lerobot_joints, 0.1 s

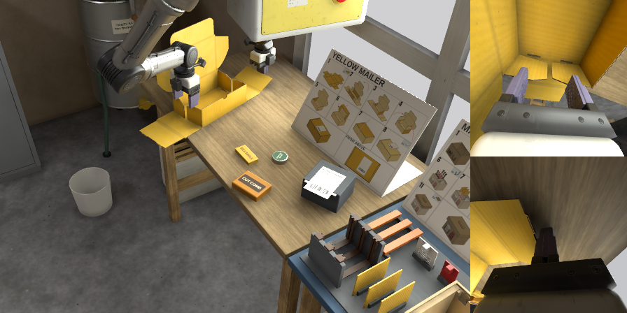R joints 49 9 -99 32 78 -48 6, 538 -163 21, 0 0 -100, 43 -90 0, 0. L joints 18 35 -60 94 34 -75 -13, 369 199 87, 1 0 -100, -90 -44 -1, 67. Torso joints 610. Base. Camera -1038 558 1059, 71 -27 -65, -35 -93 1
{"right_j1.pos": 48.6, "right_j2.pos": 8.6, "right_j3.pos": -99.4, "right_j4.pos": 31.5, "right_j5.pos": 78.0, "right_j6.pos": -47.7, "right_j7.pos": 5.9, "right_grip.pos": 0, "left_j1.pos": 18.4, "left_j2.pos": 34.5, "left_j3.pos": -59.5, "left_j4.pos": 93.9, "left_j5.pos": 33.9, "left_j6.pos": -75.4, "left_j7.pos": -13.4, "left_grip.pos": 71, "t1.pos": 610.4, "forward.pos": 0.0, "left.pos": 0.0, "turn_left.pos": 0.0}

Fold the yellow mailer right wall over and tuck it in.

{"right_j1.pos": 49.8, "right_j2.pos": 10.6, "right_j3.pos": -100.5, "right_j4.pos": 37.0, "right_j5.pos": 76.2, "right_j6.pos": -48.6, "right_j7.pos": 10.3, "right_grip.pos": 0, "left_j1.pos": 18.0, "left_j2.pos": 34.2, "left_j3.pos": -59.9, "left_j4.pos": 93.1, "left_j5.pos": 33.4, "left_j6.pos": -74.8, "left_j7.pos": -13.4, "left_grip.pos": 72, "t1.pos": 610.0, "forward.pos": 0.0, "left.pos": 0.0, "turn_left.pos": 0.0}
